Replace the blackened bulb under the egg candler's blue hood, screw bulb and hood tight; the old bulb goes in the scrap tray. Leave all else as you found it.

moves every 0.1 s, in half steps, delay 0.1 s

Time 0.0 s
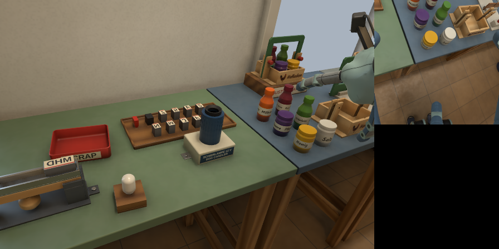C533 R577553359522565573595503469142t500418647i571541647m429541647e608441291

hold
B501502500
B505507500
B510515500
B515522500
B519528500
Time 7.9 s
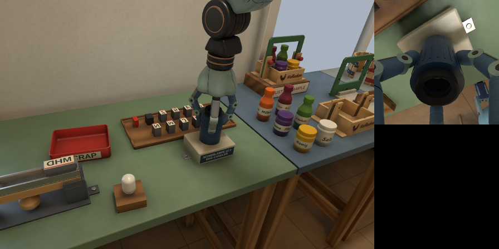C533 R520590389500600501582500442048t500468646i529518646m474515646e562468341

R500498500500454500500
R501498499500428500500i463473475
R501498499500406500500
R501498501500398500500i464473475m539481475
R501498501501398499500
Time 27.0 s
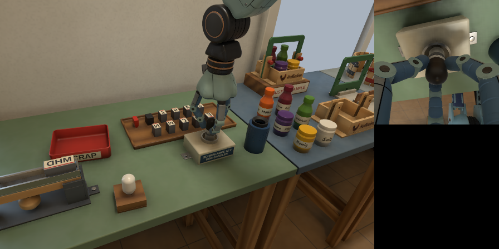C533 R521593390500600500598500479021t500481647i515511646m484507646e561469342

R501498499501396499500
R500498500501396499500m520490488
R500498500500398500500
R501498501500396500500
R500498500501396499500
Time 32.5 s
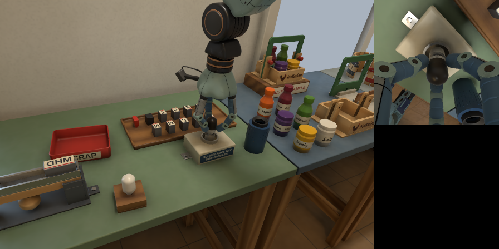C533 R520592390500600500580500560025t500481647i519511647m482510647e561469342

Rt500507496i492495496m509495495
Rt500513493i484491491m516490490
R500500500500476500500t500518491i478488487m522487486
R501498499500434500500
R501498499501404499500i480488488m521488487
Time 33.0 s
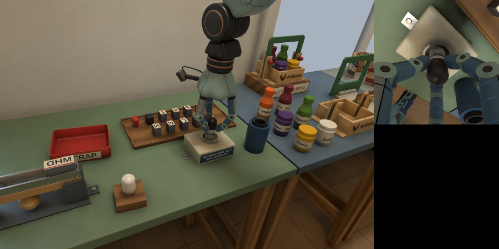C533 R520592390500600500577500563021t500483646i517510646m484509646e561469342

R501498499503396500500
R501498499500394500500
R501498499500396500500
R500498500500394500500
R500498500501394499500
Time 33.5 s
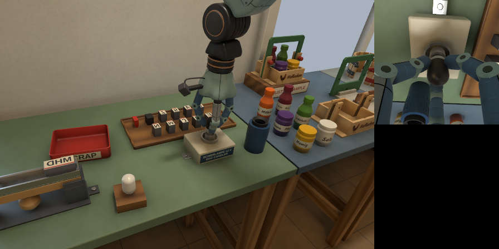C533 R521592390500600500483500599020t500483646i517510646m484509646e562469342

R500498500501394499500
R500498500500394500500
R500498500500392500500
R500498500501394499500
R499498499501392499500
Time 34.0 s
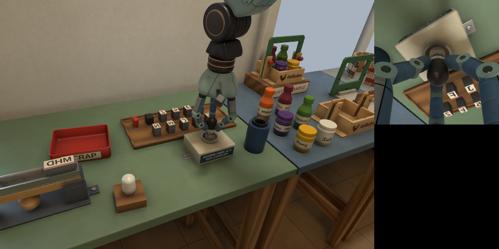C533 R521592390500600500413500549020t500483646i517510646m484509646e562469342

R500498497500392500500
R501498499500392500500
R501498499501394499500
R500498497501394499500t500516492i481486488m522489487
R500498497500394500500
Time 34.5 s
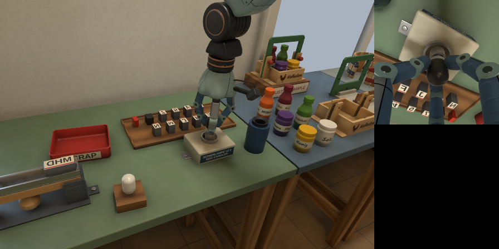C533 R521592390500600500417500444020t500483646i516510646m484509646e562469342

R500498497500394500500
R500498497501396499500
R500498497501394499500
R501498499500392500500
R501498499500406500500t500508496i490493494m511494494
